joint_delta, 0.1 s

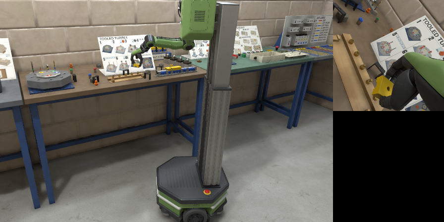R joints -15 41 121 -79 47, 393 -397 963, -3 -23 -97, 86 -50 9, 34, tips 14 20 124, 23 69 125, 6 71 126, -10 43 56. Torso joints 838. Base. Camera 312 1580 1472, -7 -91 -41, -100 6 3

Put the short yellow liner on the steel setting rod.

R494505504501507485t502529491i498486496m499485495r500500500 B501500483
